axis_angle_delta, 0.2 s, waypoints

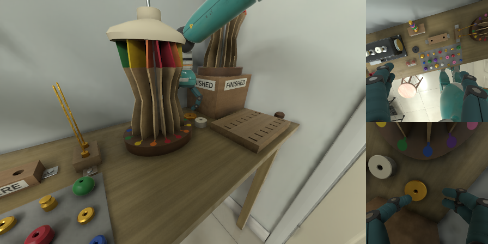R 633 -188 795, 0 0 -100, 63 78 0, 56, tips 0 -37 135, 12 36 135, -12 36 136. L 339 321 1127, 1 -1 -100, 0 -100 1, 126, tips 0 75 145, 12 -74 147, -12 -74 147. Base. Head -19 27. Camera 187 -30 973, 84 -29 -45, -32 -95 0

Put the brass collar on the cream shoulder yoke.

right position: -0.8 -1.2 0.8; rotation: 0.73 0.54 -0.42 0.1; gripper: 5.6; thumb: 0.0 0.1 0.0; index: 0.0 -0.1 0.0; middle: 0.0 -0.1 0.0
left position: 0.0 0.0 0.0
base: 0.0 0.0 0.0
head: 0.1 -0.1
